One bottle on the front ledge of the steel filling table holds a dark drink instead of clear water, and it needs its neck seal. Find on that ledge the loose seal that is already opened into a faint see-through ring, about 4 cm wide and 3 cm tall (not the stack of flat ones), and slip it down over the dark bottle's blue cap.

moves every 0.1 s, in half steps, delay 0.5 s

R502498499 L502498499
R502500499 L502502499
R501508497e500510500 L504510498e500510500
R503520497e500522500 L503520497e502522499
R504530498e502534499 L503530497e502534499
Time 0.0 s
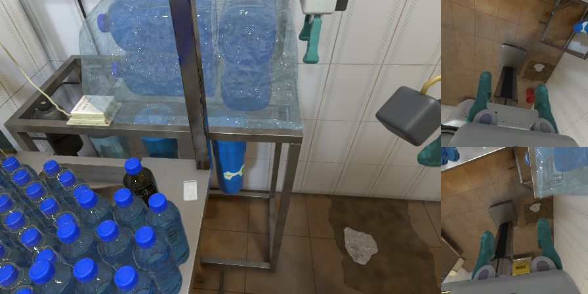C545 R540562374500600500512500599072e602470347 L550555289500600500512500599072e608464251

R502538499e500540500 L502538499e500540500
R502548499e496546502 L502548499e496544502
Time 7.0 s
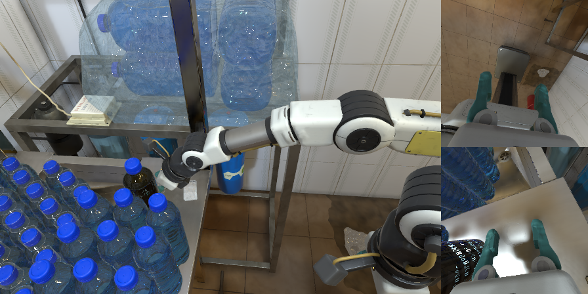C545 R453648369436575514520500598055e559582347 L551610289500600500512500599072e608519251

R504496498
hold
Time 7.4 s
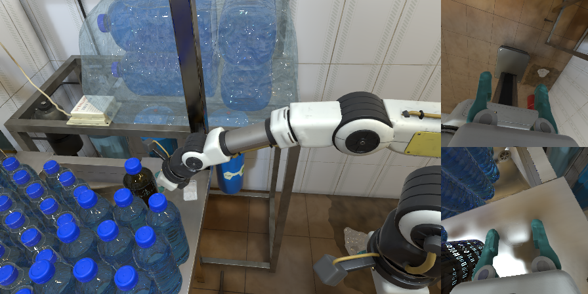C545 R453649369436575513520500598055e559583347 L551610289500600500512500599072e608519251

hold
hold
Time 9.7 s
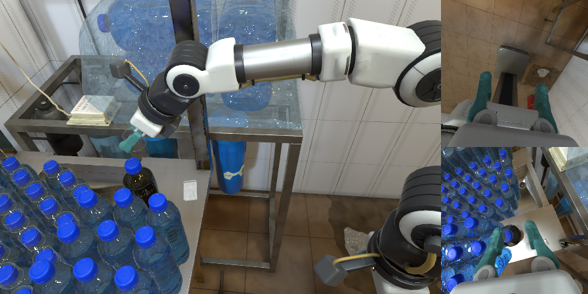C545 R457591351435575514520500598034e569550338 L551610289501600500512500599072e608519251

hold
R502498499
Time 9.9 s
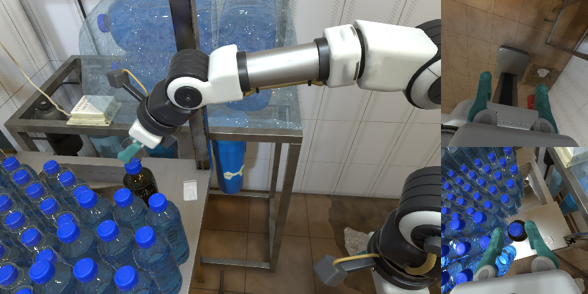C545 R458591346436575514521500598034e570549335 L551610289500600500512500599072e608519251

hold
hold
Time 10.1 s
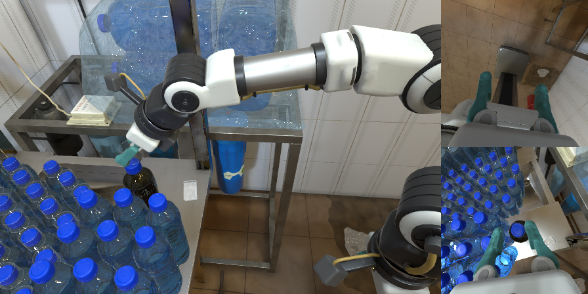C545 R456593346436575514521500598034e569550335 L551610289500600500512500599072e608519251

R500504500
R497510499
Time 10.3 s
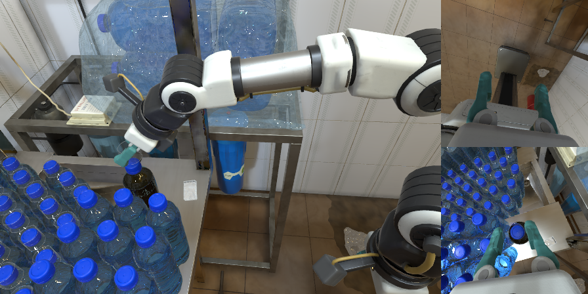C545 R456593346436576514521500598034e568552335 L550610289500600500512500599072e608519251

R497514499
R500516500
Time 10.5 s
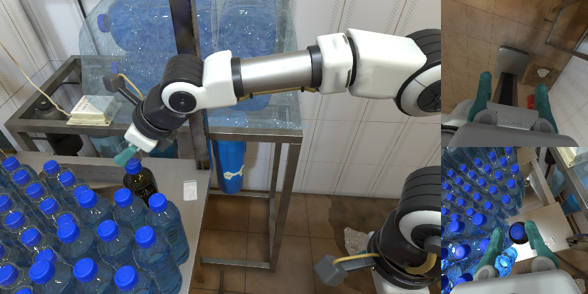C545 R456593346436575514521500598034e568552335 L551610289500600500512500599072e608519251

R502520499
R504524498
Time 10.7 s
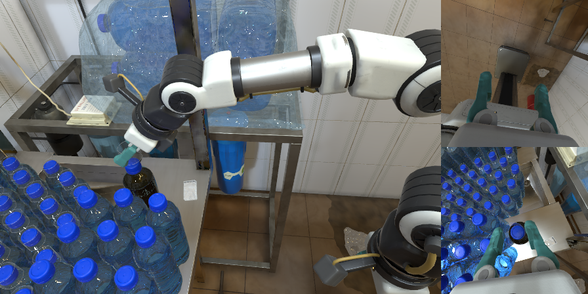C545 R456593346436575514520500598034e568552335 L551610289500600500512500599072e608519251

R504524498
R504522500
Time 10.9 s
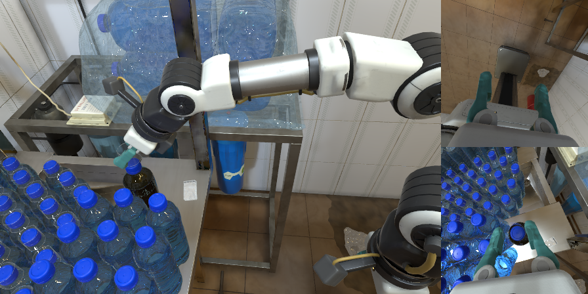C545 R455594346436575514521500598034e567553335 L551610289500600500512500599072e608519251

R503518501
R502512499
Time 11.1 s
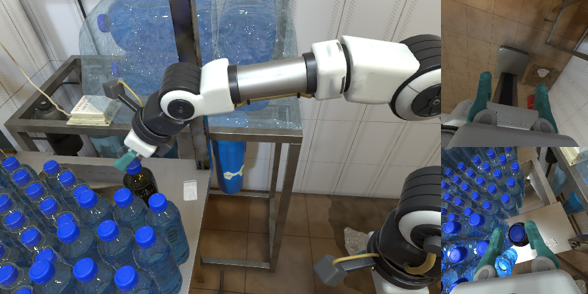C545 R455596346436575514521500598034e567553335 L550610289500600500512500599072e608519251

hold
hold
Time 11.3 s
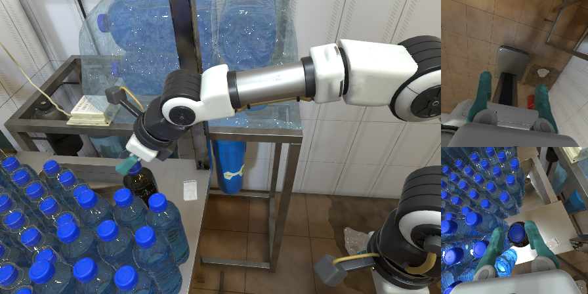C545 R455599346436575514520500598034e567554335 L551610289500600500512500599072e608519251

R504498500
hold
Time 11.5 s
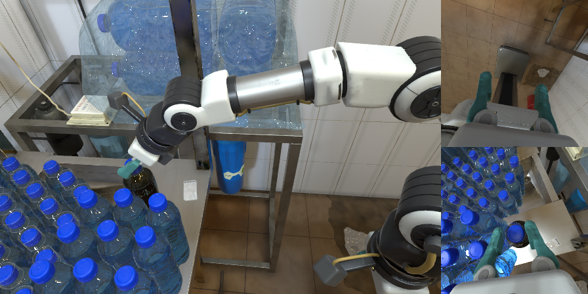C545 R455601346436575514520500598034e567554335 L551610289500600500512500599072e608519251

hold
R502498499500500500521
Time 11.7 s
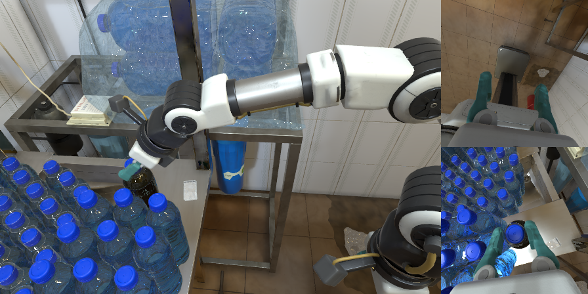C545 R455603346436575514520500598034e566554335 L551610289500600500512500599072e608519251

hold
hold
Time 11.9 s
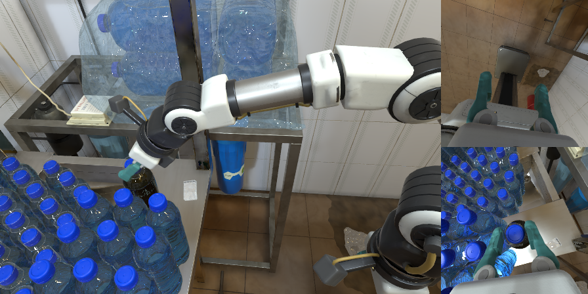C545 R455603346436575514520500598034e566554335 L551610289500600500512500599072e608519251

hold
hold
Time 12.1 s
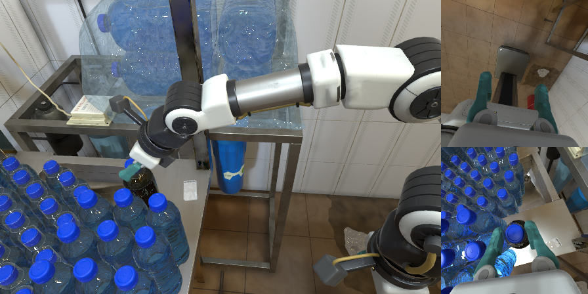C545 R455603346436575514520500598034e566554335 L551610289500600500512500599072e608519251

hold
R504492498
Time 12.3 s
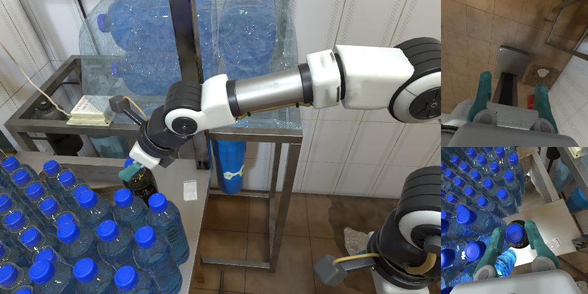C545 R455603346436575514520500598034e566554335 L551610289500600500512500599072e608519251

R506480499
R508466499
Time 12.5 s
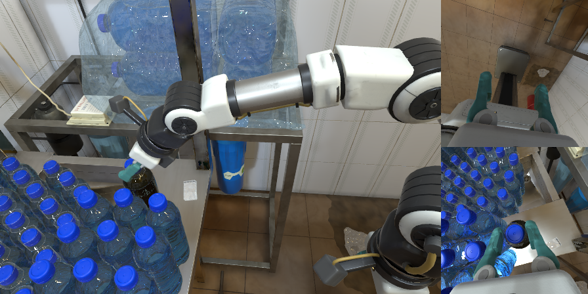C545 R455603346436575514520500598044e566554335 L551610289500600500512500599072e608519251

R513452499
R524442494
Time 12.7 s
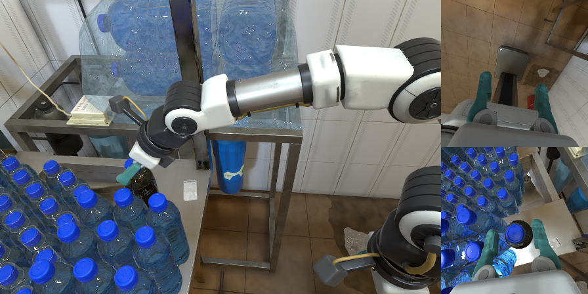C545 R455603346436575514520500598055e566554335 L551610289500600500512500599072e608519251

R540436491
R550440489
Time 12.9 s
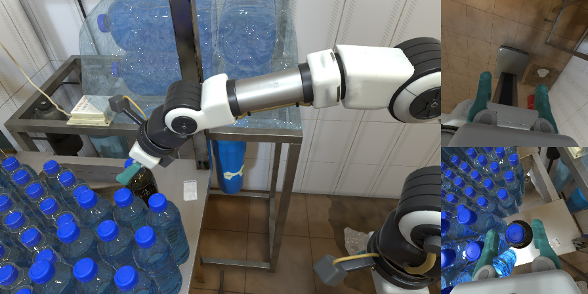C545 R455602346436575514520500598055e566554335 L550610289500600500512500599072e608519251

R554448489
R548460490
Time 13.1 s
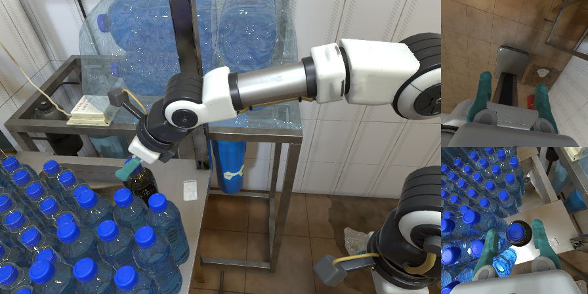C545 R456599346436575514520500598055e567553335 L551610289500600500512500599072e608519251

R536474493
R522484495
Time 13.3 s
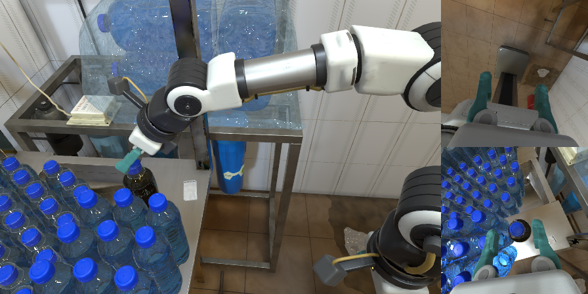C545 R458592345436575513520500598055e569549335 L550610289501600500512500599072e608519251

hold
R504496498
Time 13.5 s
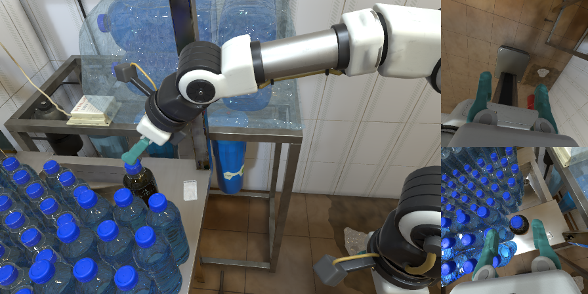C545 R463586344435575514520500598055e574543334 L551610289501600500512500599072e608519251

hold
hold
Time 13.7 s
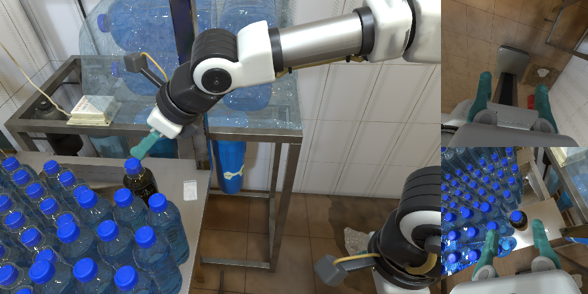C545 R468583343435575513520500598055e579538333 L551610289501600500512500599072e608519251

hold
hold
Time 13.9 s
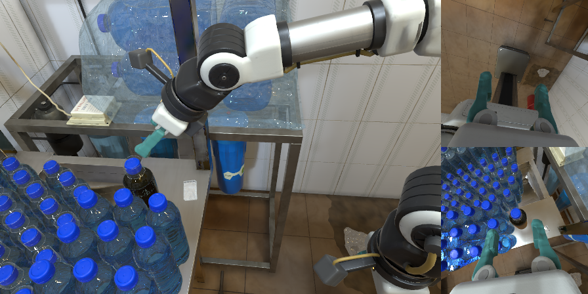C545 R469582343435575514520500598055e581536333 L551610289501600500512500599072e608520251

hold
hold
